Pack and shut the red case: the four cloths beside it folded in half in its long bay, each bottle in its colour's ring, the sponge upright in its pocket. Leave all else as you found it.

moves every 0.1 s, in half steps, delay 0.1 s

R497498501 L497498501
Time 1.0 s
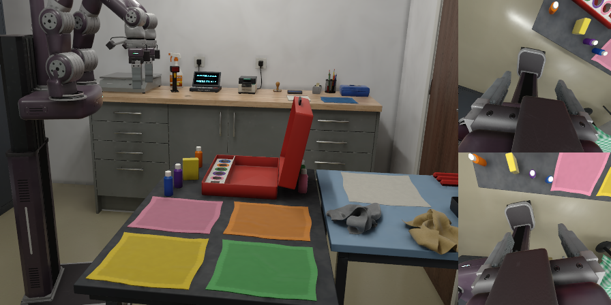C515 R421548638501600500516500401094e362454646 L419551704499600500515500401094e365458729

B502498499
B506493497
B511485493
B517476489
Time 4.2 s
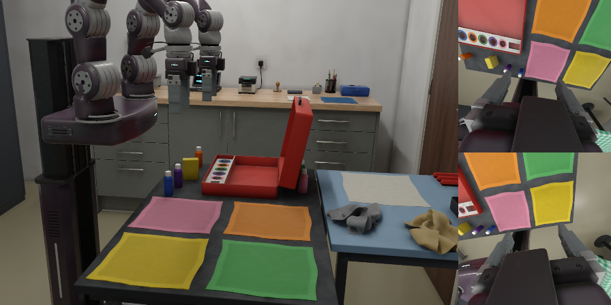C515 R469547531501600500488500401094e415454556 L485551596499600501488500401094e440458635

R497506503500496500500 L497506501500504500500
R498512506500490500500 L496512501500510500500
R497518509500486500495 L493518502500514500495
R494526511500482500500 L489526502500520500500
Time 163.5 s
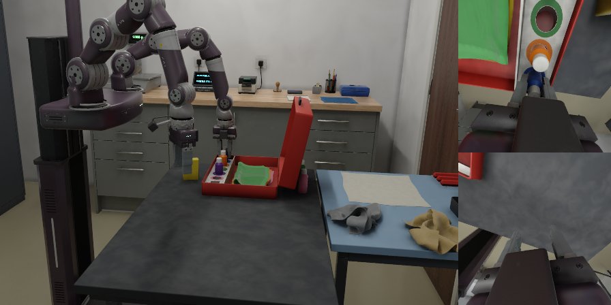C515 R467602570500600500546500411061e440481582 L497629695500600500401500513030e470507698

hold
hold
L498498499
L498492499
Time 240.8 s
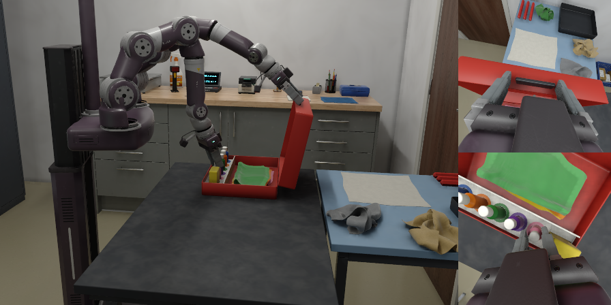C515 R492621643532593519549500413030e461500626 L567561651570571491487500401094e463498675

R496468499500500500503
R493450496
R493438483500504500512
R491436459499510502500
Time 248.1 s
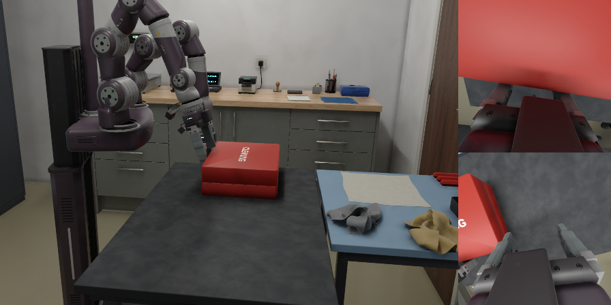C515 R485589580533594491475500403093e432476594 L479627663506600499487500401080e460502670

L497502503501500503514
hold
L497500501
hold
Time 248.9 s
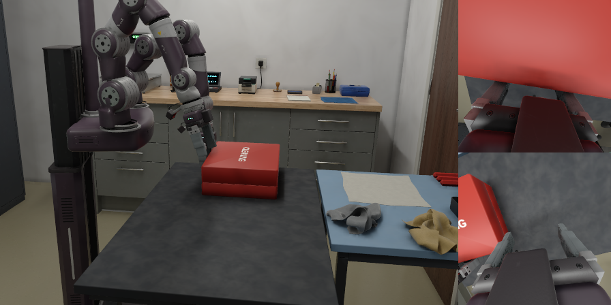C515 R485589580533594491475500403093e431476594 L478624663505600499487500401094e458500670

L485436506
L485424512
L487416519
L489418532500500500500
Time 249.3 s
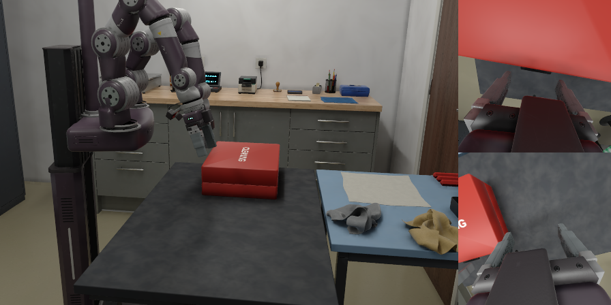C515 R485589580533594491475500403093e431476594 L476610665505600499487500401094e448488675

L493422544
L496428556
L498434561
L499442563
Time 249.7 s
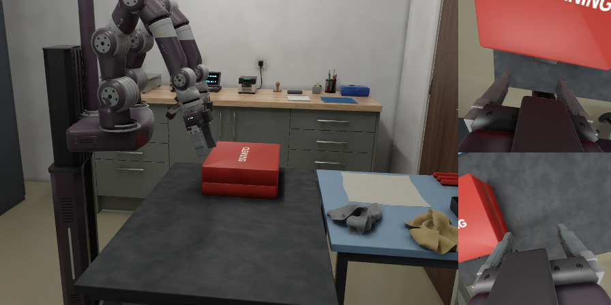C515 R485589580533594491475500403093e432476594 L475595675505600499487499401094e436478685

L501452559
L503466547
L502478532
L500490517
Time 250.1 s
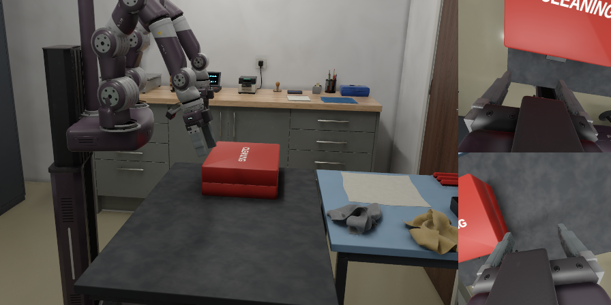C515 R485589580533594491475500403093e431476594 L476587684505600498487499401094e430475690

L500496506
hold
hold
hold
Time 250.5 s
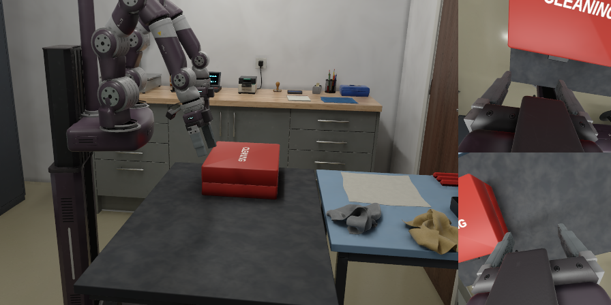C515 R485589580533594491475500403093e431476594 L476587685505600499487500401094e430474690

hold
hold
hold
hold
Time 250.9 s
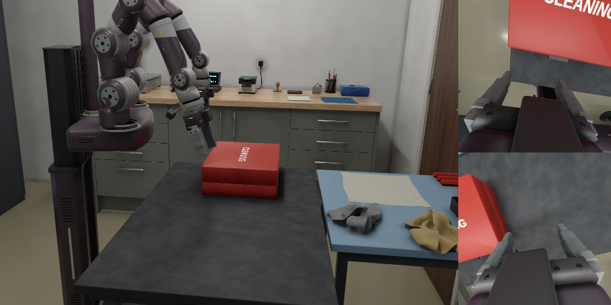C515 R485589580533594491475500403093e431476594 L476587685505600499487500401094e430474690

hold
hold
hold
hold
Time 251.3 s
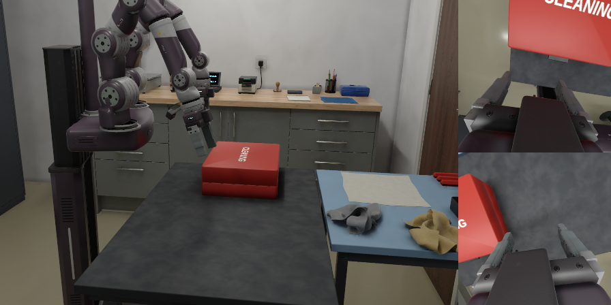C515 R485589580533594491475500403093e431476594 L476587685505600499487500401094e430474690

done
